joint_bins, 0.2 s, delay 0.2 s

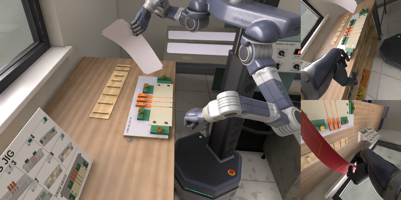R joints 76 92 -51 122 86 -87 -46, 430 -287 1142, 60 -50 -63, 35 87 -35, 0, tips 18 39 106, 19 50 108, 6 45 62, -10 43 56, -22 42 51. L joints 79 58 -67 99 93 -97 -59, 390 298 938, -1 0 -100, -26 97 0, 25, tips 17 -19 107, 16 -75 108, 6 -44 74, -10 -40 66, -21 -39 59. Torso joints 559. Base. Camera 834 819 1578, -34 -73 -60, -91 42 1

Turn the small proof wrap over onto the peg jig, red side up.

100 140 113 135 126 121 138 1 128 128 128 128 128 128 128 128 128 128 128 128 128 128 128 128 128 128 128 128 128 128 68 128 128 128 128 128 128 128 128 128 128 128 128 128 128 128 128 128 128 128
